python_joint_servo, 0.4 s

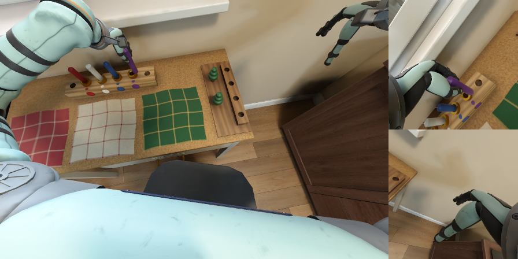R joints 136 90 -122 122 -121 60 -132, 519 -280 984, 0 0 -100, 100 0 0, 81, tips 13 -10 103, 18 89 104, 3 90 105. L joints 46 72 -24 125 84 -106 95, 509 286 909, 0 -1 -100, -99 -16 0, 11, tips 13 -27 105, 18 -52 106, 3 -49 105. Torso joints 173. Base. Head 7 59. Camera 166 9 1260, 31 6 -95, 12 -99 -3
right.servo_j([2.376, 1.575, -2.133, 2.131, -2.111, 1.053, -2.303])
right.gripper.move(0.081)
right.move_thumb(0.013, -0.010, 0.103)
right.move_index(0.018, 0.089, 0.104)
right.move_middle(0.003, 0.090, 0.105)
left.servo_j([0.807, 1.254, -0.420, 2.182, 1.470, -1.842, 1.663])
left.gripper.move(0.011)
left.move_thumb(0.013, -0.027, 0.105)
left.move_index(0.018, -0.052, 0.106)
left.move_middle(0.003, -0.049, 0.105)
torso.move(0.173)
base.move(0.000, 0.000, 0.000)
head.move(0.127, 1.033)

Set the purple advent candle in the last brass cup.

left.servo_j([0.722, 1.277, -0.376, 2.129, 1.410, -1.744, 1.557])
left.gripper.move(0.000)
left.move_thumb(0.015, -0.044, 0.099)
left.move_index(0.017, -0.038, 0.101)
left.move_middle(0.004, -0.045, 0.103)
